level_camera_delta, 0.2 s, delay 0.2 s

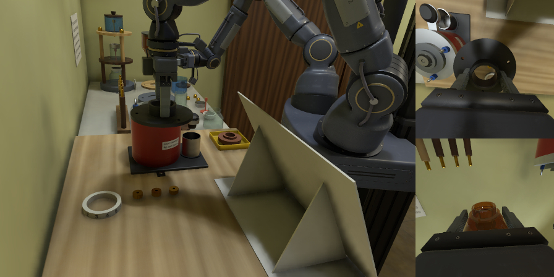R -164 208 1090, -85 0 -53, 53 0 -85, 79. L -92 236 671, 0 100 0, 29 0 -96, 67. Base. Camera 470, 3 42 91, 100 -7 0

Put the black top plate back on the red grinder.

R500500500500500500498 L475486601500500500490 B500500500
